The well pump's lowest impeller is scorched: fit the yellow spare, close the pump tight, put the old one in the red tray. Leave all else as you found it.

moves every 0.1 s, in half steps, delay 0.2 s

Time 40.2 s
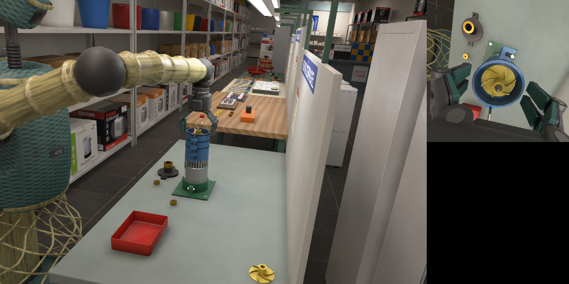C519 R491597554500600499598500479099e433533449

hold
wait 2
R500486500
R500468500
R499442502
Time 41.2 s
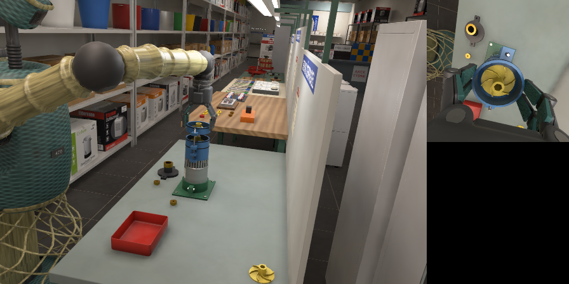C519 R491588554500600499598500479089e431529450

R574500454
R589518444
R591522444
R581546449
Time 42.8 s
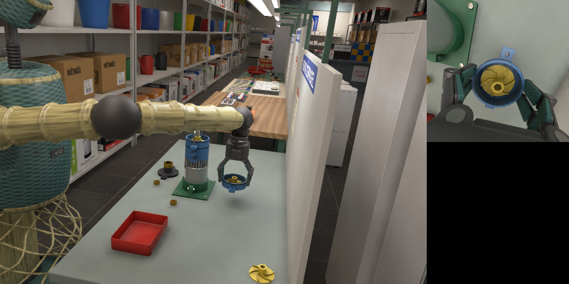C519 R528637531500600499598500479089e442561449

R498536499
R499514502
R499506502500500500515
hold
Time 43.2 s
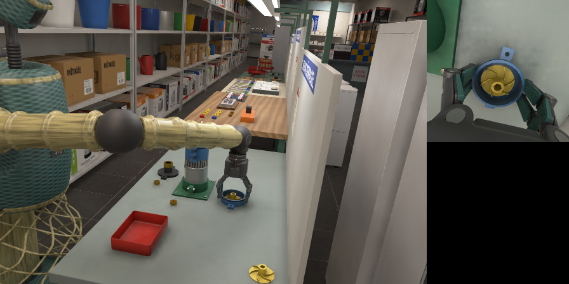C519 R528651530500600499598500479089e444569449

hold
hold
hold
hold
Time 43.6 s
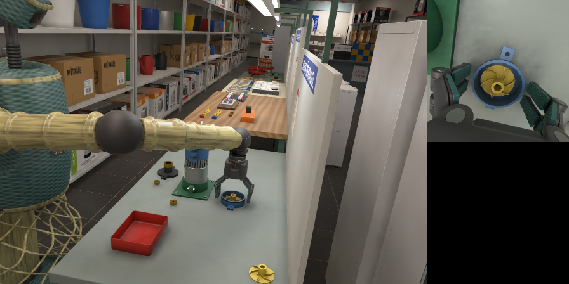C519 R528652530500600499598500479104e444569449

R500484500
R500466500
R499436502
R496410503
R493386505
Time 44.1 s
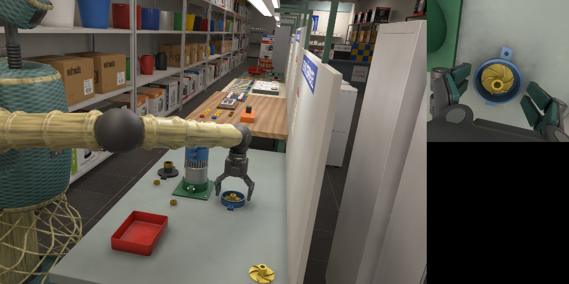C519 R528648530500600499598500479104e443567448

R489372508
R486368508
R484368512
R480370514
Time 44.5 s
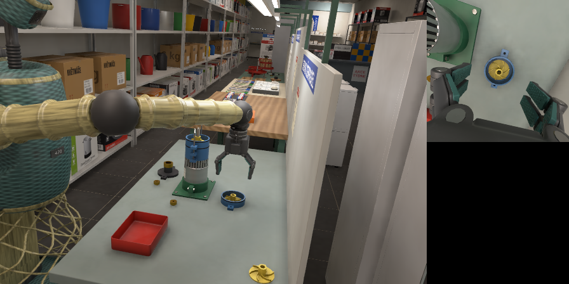C519 R527625531500600499598499479104e441555448

R474370518
R461376524
R446388534
R425418547
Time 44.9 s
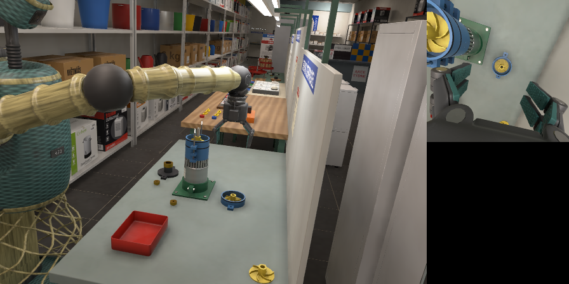C519 R522596535500600499598500479104e436540450

R408452558
R404486561
R409516556
R434554541
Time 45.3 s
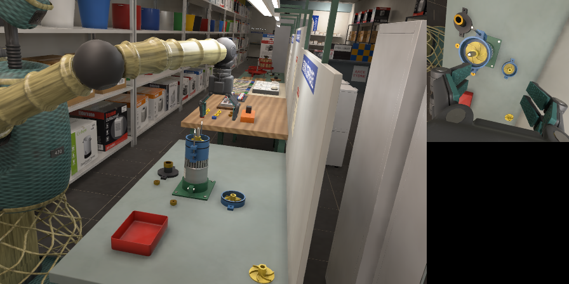C519 R506577545501600499598499479104e431528451

R462584522
R485600510
R496596503
R499570502
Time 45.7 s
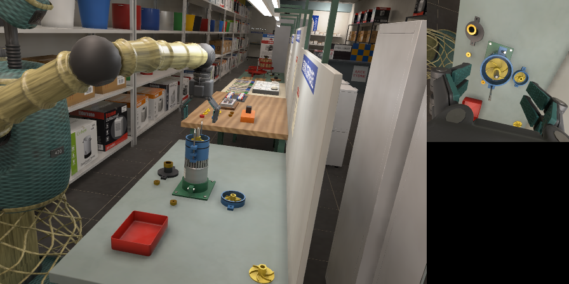C519 R492587554501600499598499479104e431528450

R500540500
R498518499
R500506500500500500471
R500502500
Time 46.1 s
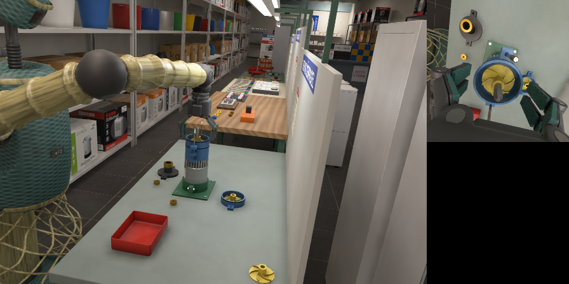C519 R491603554500600499598500479104e434534449

hold
hold
hold
hold
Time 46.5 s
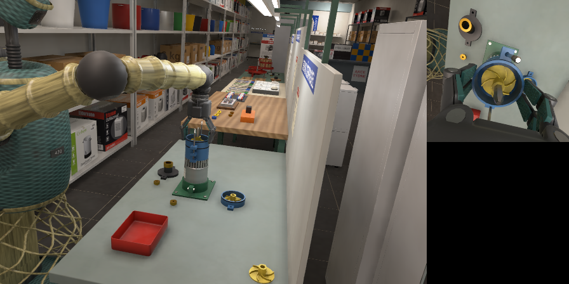C519 R491604554500600499598500479089e434535449

R500488500e500504496
R500470500e497496498
R500444500
R499414502501500498500
R499398502
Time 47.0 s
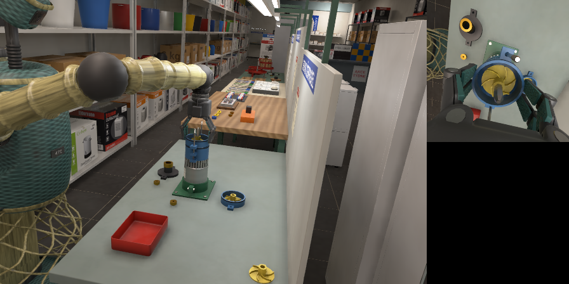C519 R491603554499600499598500479089e434535449

R501388498
R509406484
R521446466
R543498439
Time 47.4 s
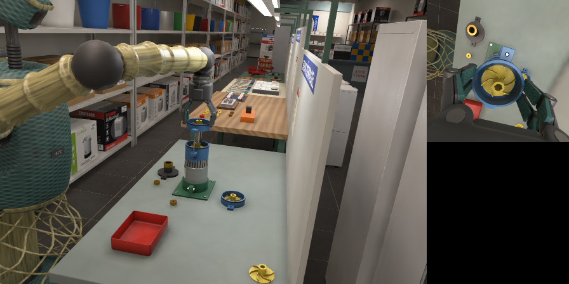C519 R491583554500600499598500479089e430527450

R557512420
R561512408
R558518409
R558538413
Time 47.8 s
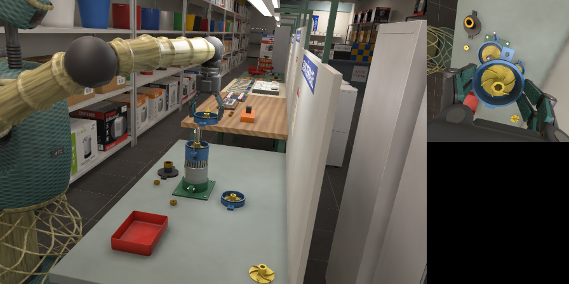C519 R500578542500600500598500479089e429527445

R554556420
R548570426
R544580435
R540588442
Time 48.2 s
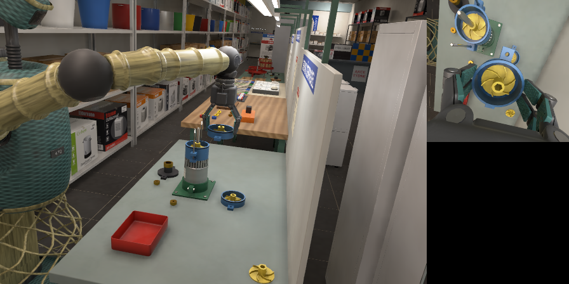C519 R512586522500600500598500479089e429534436

R537590447
R533592450
R533594450
R533594450
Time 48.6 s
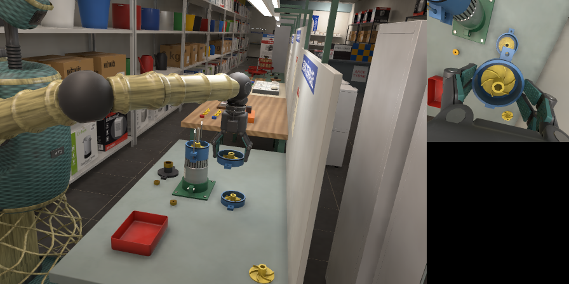C519 R521605509500600499598500479089e431545430

R533594450
R530598455
R526598462
R515592478
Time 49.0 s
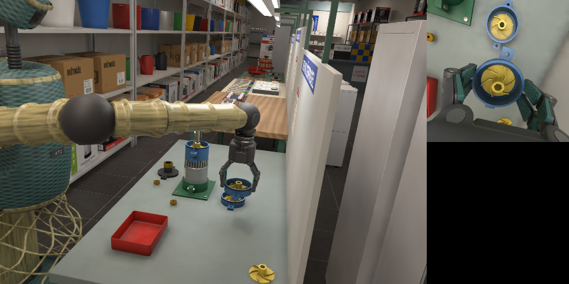C519 R529626497499600499598500479089e433557426

R505580491
R500556500
R499534502
R499516502
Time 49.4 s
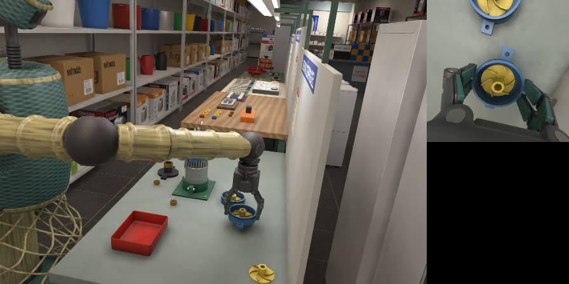C519 R533646491500600499598500479089e434568425

R499504502501500498515
hold
R500500500500500500500
hold
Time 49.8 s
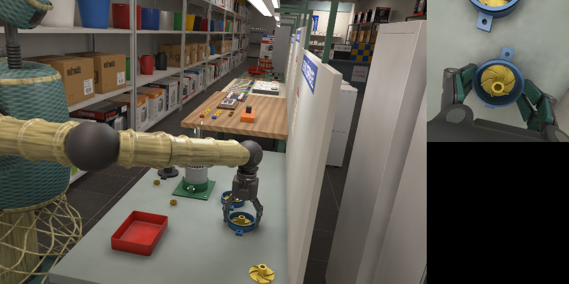C519 R533651492501600499598499479090e435571425

hold
hold
R499484502
R499464502
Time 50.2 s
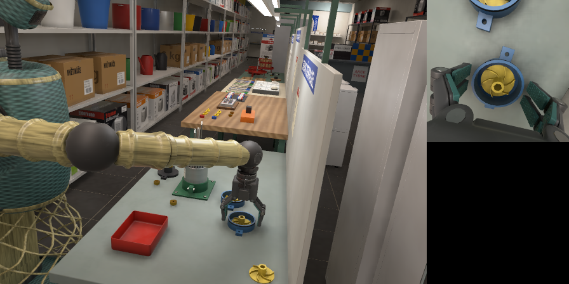C519 R533651491501600499598499479104e435571425

R497432505
R491408511
R480390528
R469382547
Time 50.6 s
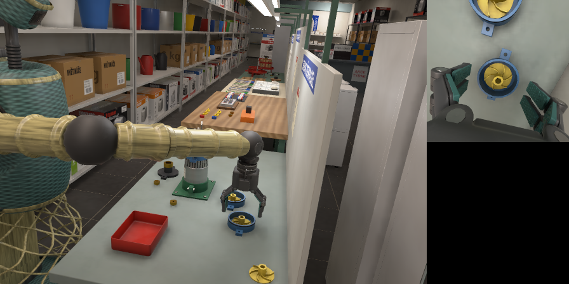C519 R532641492501600499598499479104e434566425

R461382561e493438517
R455386567e494442519
R455390567
R455390567
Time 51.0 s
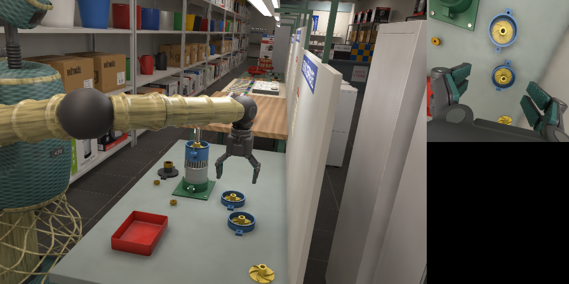C519 R525615503501600499598499479104e432553427

R453392572
R450398577
R443418589
R435438599
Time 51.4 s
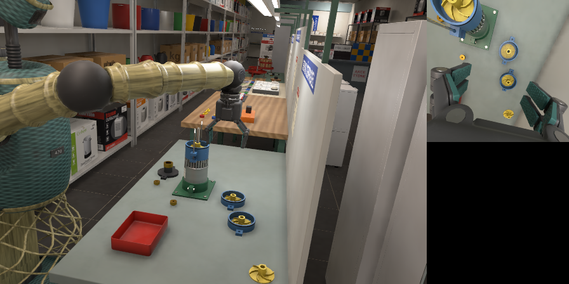C519 R515591519501600499598499479104e429539432

R429458605
R428476607
R439502592
R454530570
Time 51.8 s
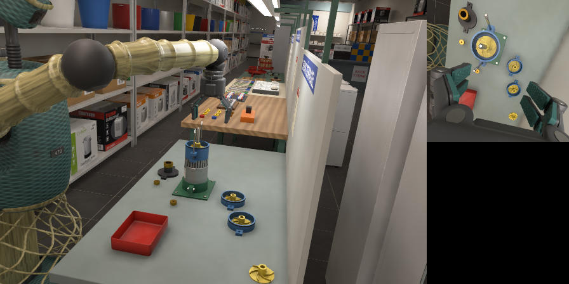C519 R500579541501600499598499479104e428528442

R473570540
R488602516
R495612504
R500602500
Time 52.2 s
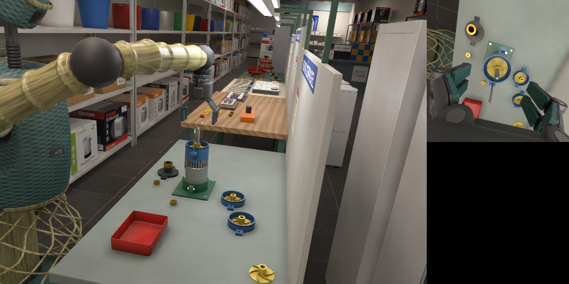C519 R491589554501600499598499479104e431528450

R500572500
R498544499
R498520499
R500506500500500500471
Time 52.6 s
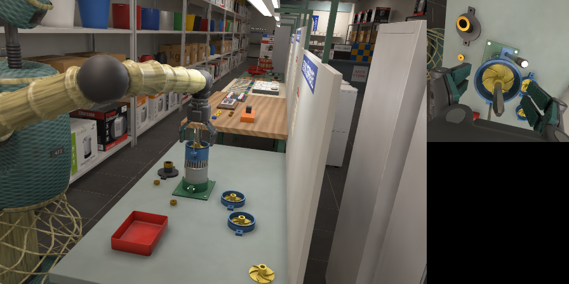C519 R491608554501600499598499479104e435537449

hold
hold
hold
hold
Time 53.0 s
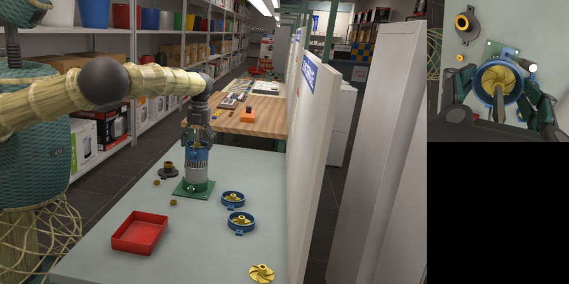C519 R491610554501600499598499479089e435538449

hold
R500488500
R500470500
R500444500
R500422500
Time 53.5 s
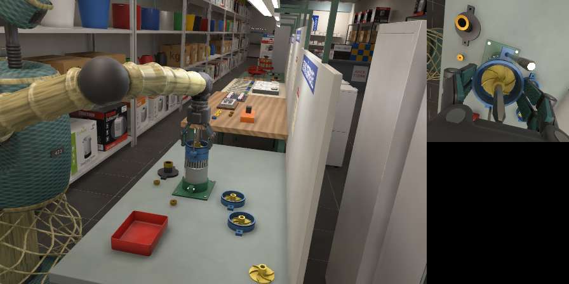C519 R491609554500600499598500479089e435538449

R499404502
R499404502
R496406500
R491412495
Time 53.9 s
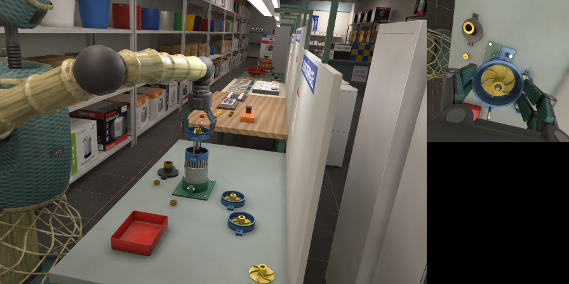C519 R491593554500600499598499479089e432532449

R471440482
R450472467
R429498451e469494432
R414506440
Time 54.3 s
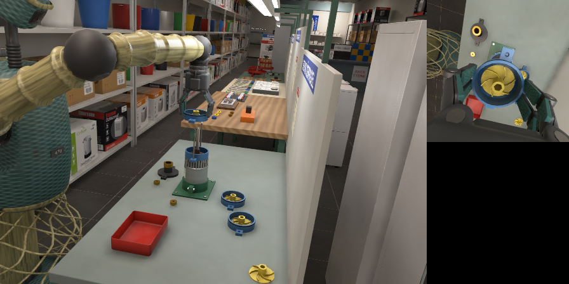C519 R487578551501600499598499479089e428523448

R409516437
R410528440
R420554446
R434578454
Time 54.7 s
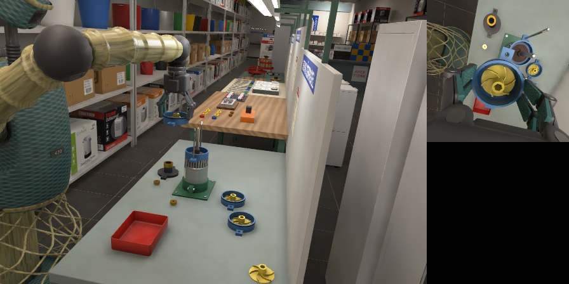C519 R468580539502600500598498479089e419522431

R451596465
R464604475
R473608483e514550476
R480608486e519554483
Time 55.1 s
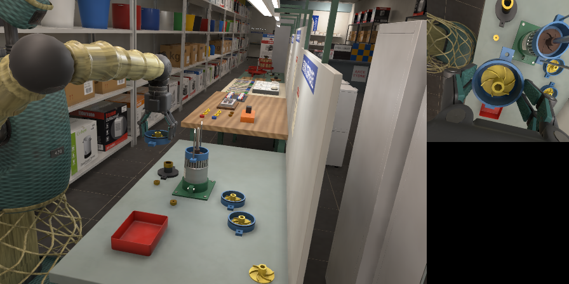C519 R455597530501600499598499479089e414526418

R482610487
R483610490
R484608491
R489608491
